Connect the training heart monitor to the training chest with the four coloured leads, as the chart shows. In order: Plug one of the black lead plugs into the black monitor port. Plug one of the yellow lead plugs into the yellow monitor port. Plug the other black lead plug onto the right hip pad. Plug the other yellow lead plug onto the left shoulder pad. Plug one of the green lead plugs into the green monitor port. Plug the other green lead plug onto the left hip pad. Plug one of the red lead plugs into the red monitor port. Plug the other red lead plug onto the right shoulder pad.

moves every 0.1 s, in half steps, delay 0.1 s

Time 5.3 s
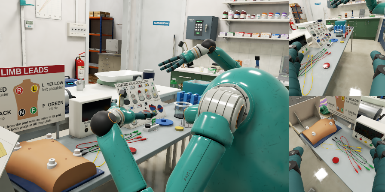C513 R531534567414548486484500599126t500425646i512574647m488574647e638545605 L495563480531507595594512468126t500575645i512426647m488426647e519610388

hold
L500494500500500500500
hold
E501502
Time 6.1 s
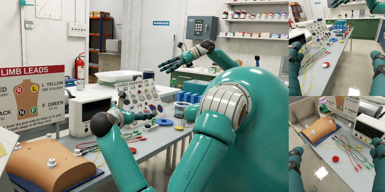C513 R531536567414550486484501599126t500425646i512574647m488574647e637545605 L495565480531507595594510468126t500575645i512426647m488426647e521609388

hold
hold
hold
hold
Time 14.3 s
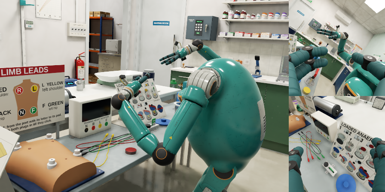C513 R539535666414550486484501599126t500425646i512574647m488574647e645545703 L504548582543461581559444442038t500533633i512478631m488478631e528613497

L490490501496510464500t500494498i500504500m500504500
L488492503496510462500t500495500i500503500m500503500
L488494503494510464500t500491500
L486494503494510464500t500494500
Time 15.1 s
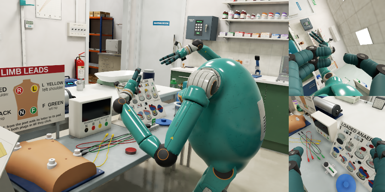C513 R539535666414550486484501599126t500425646i512574647m488574647e645545703 L498545583529448580510419443020t500520629i512483630m488483630e530614494

L482500505492506464500i500499500m500499500
L480502505494506462500
L478504505494506462500
L476506505492504464500
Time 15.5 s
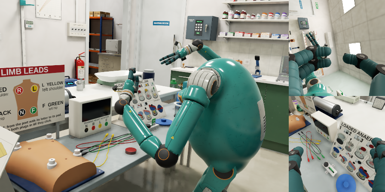C513 R539535666414550486484501599126t500425646i512574647m488574647e645545703 L493545584518445582483417447019t500519629i512483630m488483630e531613491

L476506505492504464500
L476506505492504462500
L476510505492502462500
L474512503492502464500
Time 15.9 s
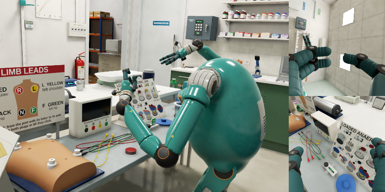C513 R538535666414550486484501599126t500425646i512574647m488574647e645545703 L487547585505447585459422453019t500519629i512483630m488483630e530610486

L474512503492502464500
L474512505494500462500
L474514505494498462500
L474516503492498464500
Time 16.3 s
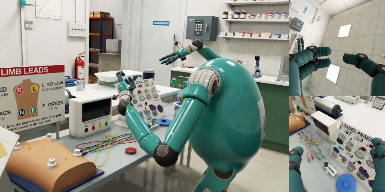C513 R538535666414550486484501599126t500425646i512574647m488574647e645545703 L481549586491452587437435457019t500519629i512483630m488483630e529606481

L472518503492498464500
L472520503494498462500
L472520501494496462500
L472520501494494464500
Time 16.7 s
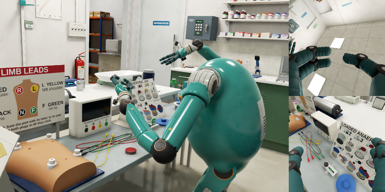C513 R538535666414550486484501599126t500425646i512574647m488574647e645545703 L475554587477461589422453459019t500519629i512483630m488483630e526600474

L472522499494494464500
L474520499496494464500
L484512499497496478500
hold
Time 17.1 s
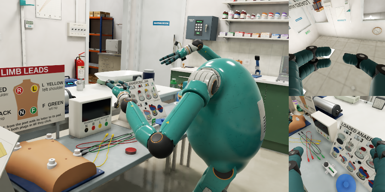C513 R538535666414550486484501599126t500425646i512574647m488574647e645545703 L469558587465472589414473457019t500519629i512483630m488483630e522592469

L500502500
hold
L498502500498500498500
L488510497497496484500
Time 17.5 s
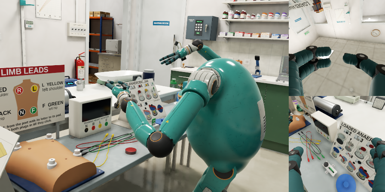C513 R539535666414550486484501599126t500425646i512574647m488574647e645545703 L468559587464473589414474457019t500519629i512483630m488483630e522591469

L478520497498492470500
L474526497496490464500
L472528495496490464500
L472526493496490464500
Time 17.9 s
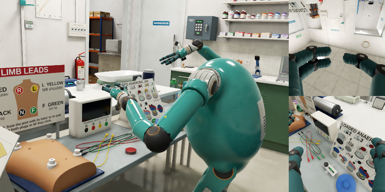C513 R539535666414550486484501599126t500425646i512574647m488574647e645545703 L463563586454484587412492453019t500519629i512483630m488483630e519586466

L474528491496488464500
L474528491496486464500
L475530489496486464500
L477530489496484466500
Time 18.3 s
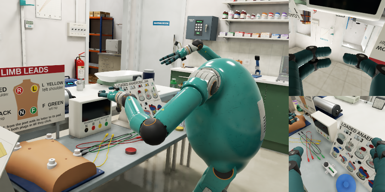C513 R539535666414550486484501599126t500425646i512574647m488574647e645545703 L457570584444500583418514445019t500519629i512483630m488483630e515579465

L477530487496484466500
L479530487496482466500
L479530485496482466500
L479530483496482466500
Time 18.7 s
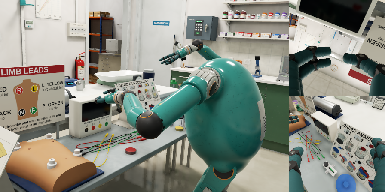C513 R539535666414550486484501599126t500425646i512574647m488574647e645545703 L452577581436518575432533434019t500519629i512483630m488483630e511573465

L479532481496480468500
L481530481498478468500
L483530481498478468500e487500513
L485530481496478470500e487502513
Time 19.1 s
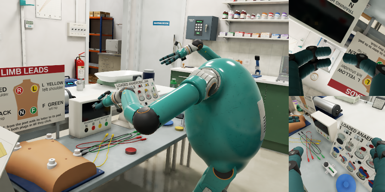C513 R538535666414550486484501599126t500425646i512574647m488574647e645545703 L448584576432536564453546425019t500519629i512483630m488483630e508570467

L485528479496476470500
L485528477498476470500
L487530475498476470500
L489530475495474472500
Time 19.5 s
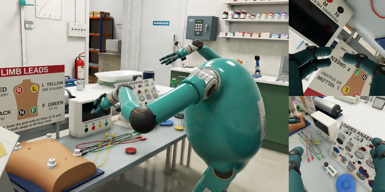C513 R539535666414550486484501599126t500425646i512574647m488574647e645545703 L444591571432553552478552418019t500519629i512483630m488483630e505570470

L489528475495474472500
L489530475495474472500
L491530474495472474500
L493530474495472474500
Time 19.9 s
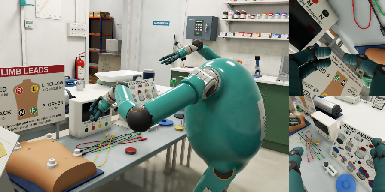C513 R539535666414550486484501599126t500425646i512574647m488574647e645545703 L442598566437568537506551414019t500519629i512483630m488483630e502571473

L493528474495472476500
L495530474493472476500
L497530472493470476500
L497528472493470476500
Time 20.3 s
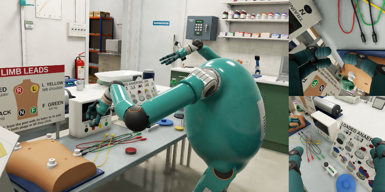C513 R539535666414550486484501599126t500425646i512574647m488574647e645545703 L441605559445581521534545417019t500519629i512483630m488483630e500572477

L497528472493470478500
L499528472493470478500
L501528472493470478500
L501528472493470478500
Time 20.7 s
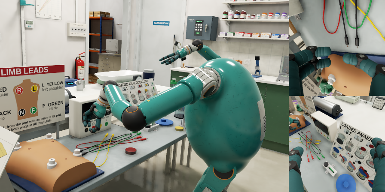C513 R539535666414550486484501599126t500425646i512574647m488574647e645545703 L441611553457590505559533426019t500519629i512483630m488483630e498573482

L501528474491468477500
L503526474491468479500
L505528474491470479500
L505528476491474483500
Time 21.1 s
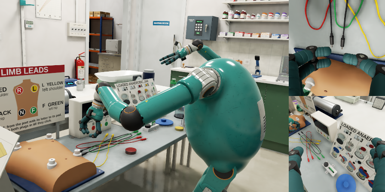C513 R538535666414550486484501599126t500425646i512574647m488574647e645545703 L442618546473596492579517441019t500519629i512483630m488483630e496575487

L503528480493480488500
L501532488494488492500
L500532496
L500522500
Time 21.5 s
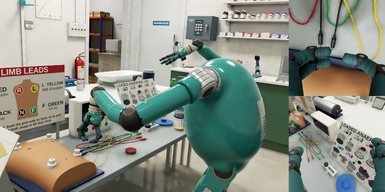C513 R539535666414550486484501599126t500425646i512574647m488574647e645545703 L443624543483597484587507451019t500519629i512483630m488483630e495577490

hold
hold
hold
L498506500502506500500
L494514500502512502500
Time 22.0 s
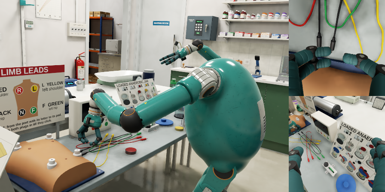C513 R539535666414550486484501599126t500425646i512574647m488574647e645545703 L443626543482597484587508451019t500519629i512483630m488483630e496578491

L492522500502516502500
L490524501502518502500
L488528501502520502500
L490532499502522502500
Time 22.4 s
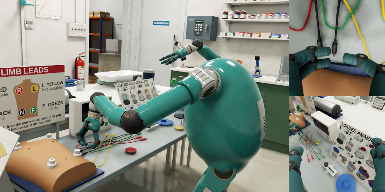C513 R539535666414550486484501599126t500425646i512574647m488574647e645545703 L441630543480597487580509441019t500519629i512483630m488483630e497579489

L492532500502518502500
L494526500502512502500
L496522500
L500520500500502500500
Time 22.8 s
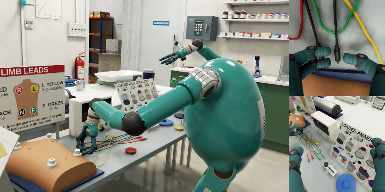C513 R539535666414550486484501599126t500425646i512574647m488574647e645545703 L439637543477597491572511431019t500519629i512483630m488483630e498580488

L500514500
L500508500
Li500500501
hold
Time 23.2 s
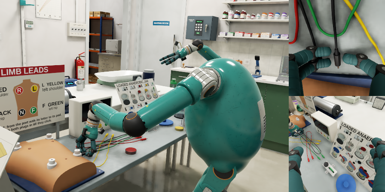C513 R539535666414550486484501599126t500425646i512574647m488574647e645545703 L439639543477597491571511431019t500518629i512483630m488483630e498581488

Lm500500501
hold
Lt500496501i500504501m500503501
L500506500i500505500m500505500
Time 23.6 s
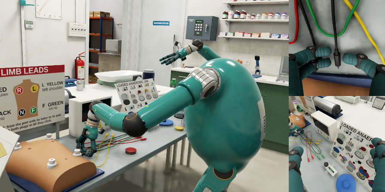C513 R539535666414550486484501599126t500425646i512574647m488574647e645545703 L439639543477597492571511431018t500518629i512483630m488483631e498581488

L500504500t500496501i500505500m500505500
Lt500496500i500505500m500505500
Li500505500m500505500
Lt500497500m500505500
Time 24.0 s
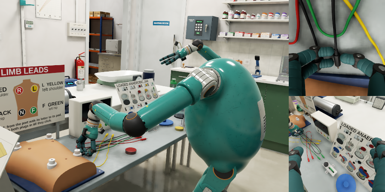C513 R539535666414550486484501599126t500425646i512574647m488574647e645545703 L439639543476597492571512431008t500514630i512488630m488488630e498581488

Lt500500499i500500499m500500499
Lt500495496i500504497m500504497
Lt500489492i500508495m500508494
Lt500486490i500511494m500511493
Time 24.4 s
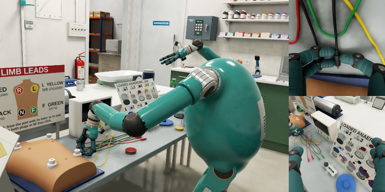C513 R539535666414550486484501599126t500425646i512574647m488574647e645545703 L439639543476597492571512431006t500513629i512489630m488490630e498581488

L500504498i500511495m500512494
L500496498m500513493
L500484498t500486490
L498468500500502500500t500485490i500510495
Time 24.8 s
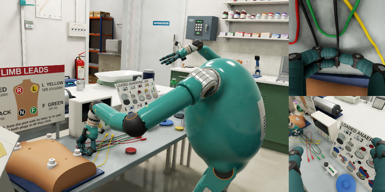C513 R539535666414550486484501599126t500425646i512574647m488574647e645545703 L439639543477597492571511431004t500512629i512492629m488490630e498581488

L500456500500506500500
L502458504502514500500
L503466510504524500500
L507472516504530500500
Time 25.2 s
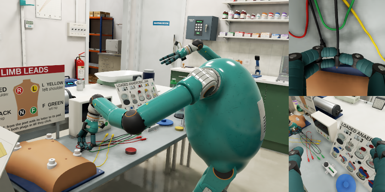C513 R539535666414550486484501599126t500425646i512574647m488574647e645545703 L439631543476597494567512427004t500512630i512492629m488490630e497578487

L509476523506534500500
L511478527506536500500
L512484529506536498500
L510486533506536500500
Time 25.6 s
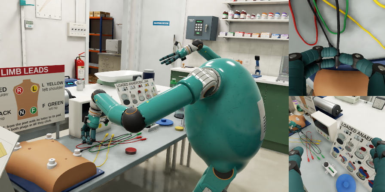C513 R539535666414550486484501599126t500425646i512574647m488574647e645545703 L441625548475597503547515413004t500512630i512492629m488490630e497575484

L510488535506536500500
L510492537506536500500
L510494537506534500500
L510496537506534500500
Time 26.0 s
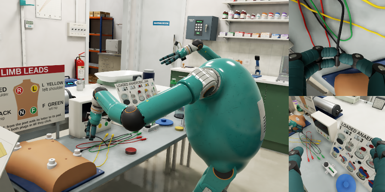C513 R539535666414550486484501599126t500425646i512574647m488574647e645545703 L443623556477596514522519404004t500512630i512492629m488490630e497574485

L510496539508536500500
L510498541506536500500
L508500542506534500500
L506504542506534500500
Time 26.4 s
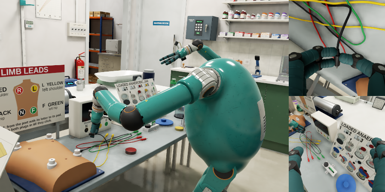C513 R539535666414550486484501599126t500425646i512574647m488574647e645545703 L446622565482595524496523403004t500512630i512492629m488490630e495575487

L506506542506536500500
L504506542506536500500
L500508542506536500500
L498512544506534500500
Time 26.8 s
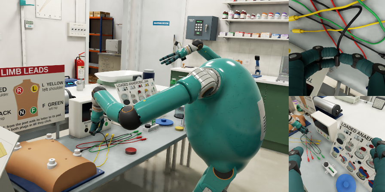C513 R539535666414550486484501599126t500425646i512574647m488574647e645545703 L447623574489594531470527409004t500512630i512492629m488490631e494576493

L494516542506532502500
L490518538506528502500
L488520531504524500500
L485520527502514500500
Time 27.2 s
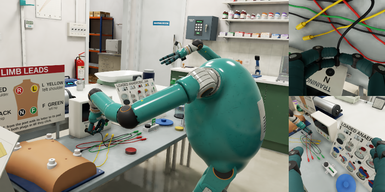C513 R539535666414550486484501599126t500425646i512574647m488574647e645545703 L446626583497593537448530420004t500512630i512492629m488490631e492578501

L483520521
L489512511
L498504502500500500500
hold
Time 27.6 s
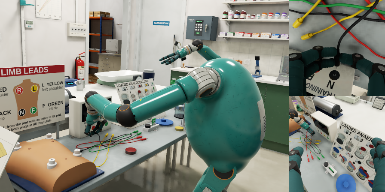C513 R538535666414550486484501599126t500425646i512574647m488574647e645545703 L443630588499593538443531424004t500512630i512492629m488490631e490578507

hold
hold
hold
L494500506
L489500511500502502500
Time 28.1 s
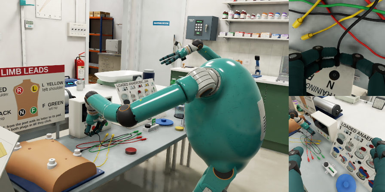C513 R538535666414550486484501599126t500425646i512574647m488574647e645545703 L443630588499593538443531424004t500512630i512492629m488490631e491578507

L485498515
L483498515
L485498513502502502500
L487498511
